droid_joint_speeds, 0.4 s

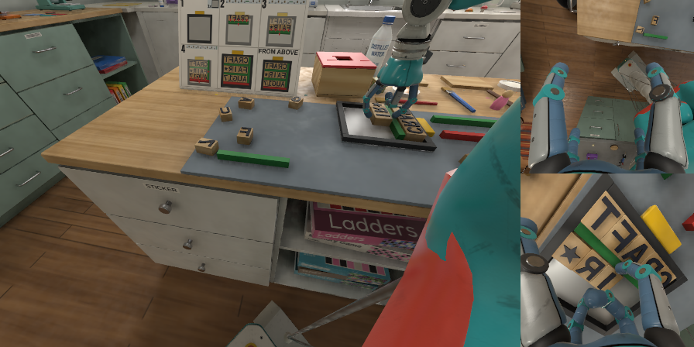R joints -17 86 -6 104 -102 72 64, 262 -590 41, -7 -6 -100, -59 81 0, 68, tips 0 -98 105, 24 0 124, 0 -17 79, -34 0 124. L joints 130 24 -87 34 -56 115 -47, 488 63 540, -1 0 -100, 0 -100 0, 126, tips 0 73 123, 73 0 123, 0 -73 123, -73 0 123. Torso joints 440. Base. Head -42 45. Camera 137 -54 275, 53 -47 -71, -67 -74 0

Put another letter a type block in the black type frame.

[-0.68, 0.15, 0.58, 0.02, 0.20, -0.18, -0.65, 0.46, 0.000, 0.000, 0.000, 0.000, 0.000, 0.000, 0.000, 0.000, 0.000, -0.002, 0.000, -0.002, 0.00, 0.00, -0.01, 0.00, 0.01, 0.00, 0.00, 0.00, 0.000, 0.000, 0.000, 0.000, 0.000, 0.000, 0.000, 0.000, 0.000, 0.000, 0.000, 0.000, 0.000, 0.000, 0.000, 0.000, 0.00, 0.00]
